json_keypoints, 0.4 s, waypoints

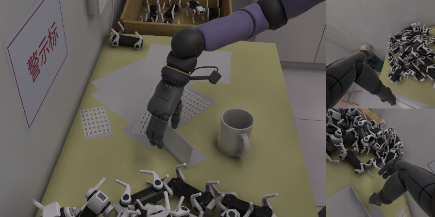R 478 -424 98, 3 1 -100, 96 29 3, 58, tips 17 4 106, 26 78 107, 7 78 107. L 476 -7 341, 0 0 -100, -100 0 0, 83, tips 17 11 104, 26 -92 107, 7 -92 107. Camera 914 69 716, -50 -58 -64, -77 64 2
{"right": {"points": [475.1, -424.5, 218.1, 441.0, -435.1, 97.1, 515.5, -412.2, 99.2], "thumb": [16.5, 4.0, 106.2], "index": [26.3, 77.5, 107.2], "middle": [7.2, 77.5, 107.2]}, "left": {"points": [476.8, -7.7, 461.0, 425.2, -7.6, 341.2, 527.8, -7.4, 340.9], "thumb": [16.8, 10.8, 104.2], "index": [26.3, -91.8, 106.5], "middle": [7.2, -91.8, 106.5]}}

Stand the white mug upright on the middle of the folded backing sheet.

{"right": {"points": [463.3, -420.8, 247.1, 423.7, -447.0, 125.6, 508.8, -389.7, 128.8], "thumb": [16.7, -19.6, 99.2], "index": [26.3, 100.1, 101.9], "middle": [7.2, 99.5, 102.2]}, "left": {"points": [476.9, -7.3, 460.9, 425.4, -7.3, 341.0, 528.0, -7.1, 340.8]}}
